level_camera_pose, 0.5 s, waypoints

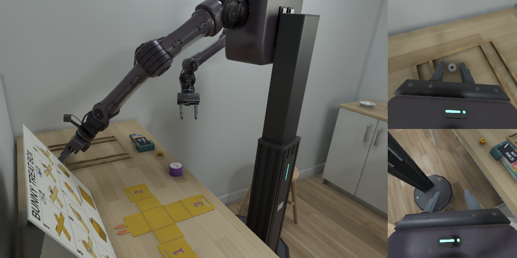R 1 474 1329, 8 75 -66, -99 -1 -13, 59. L -482 540 980, -69 72 -7, -10 0 99, 38. Base. Camera 1379, 2 38 93, 100 -5 0
R500618582508575434401499487059 L379635495431572493490500599038 B500500500

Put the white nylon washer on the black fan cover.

L379636495431572493490500599010
